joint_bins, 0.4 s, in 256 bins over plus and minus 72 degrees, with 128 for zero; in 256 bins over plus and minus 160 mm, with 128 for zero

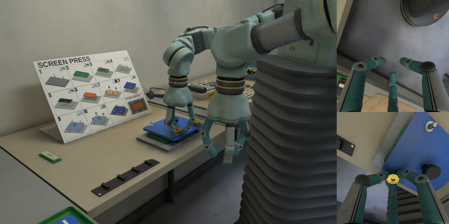R joints 77 12 -88 86 -137 107 -2, 503 -5 861, 0 0 -100, -74 -68 0, 22, tips 0 -18 146, 17 8 146, -16 10 146. L joints 109 51 -124 112 -109 80 -130, 452 291 921, 0 0 -100, -96 -29 0, 36, tips 0 26 146, 23 -13 147, -23 -13 147. Torso joints 375. Base. Camera 675 832 1229, -16 -93 -34, -99 16 0

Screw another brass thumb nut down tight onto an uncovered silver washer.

119 127 141 128 111 143 204 12 128 128 128 127 128 128 127 127 129 128 128 128 128 128 128 128 66 128 128 128 128 128 128 128 128 128 128 128 128 128
